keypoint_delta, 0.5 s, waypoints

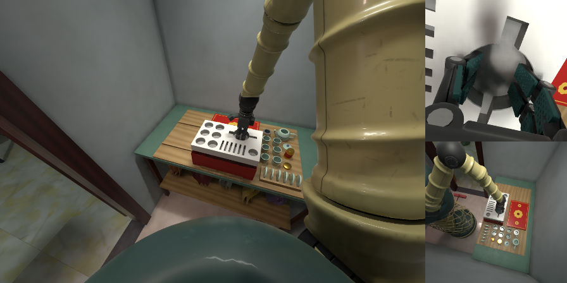R 160 554 568, 0 100 0, 31 0 95, 56. Base. Head -14 47. Camera 732, 0 73 69, 100 0 0

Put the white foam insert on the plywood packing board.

R468490521507500493491500506 B500500500 E501500
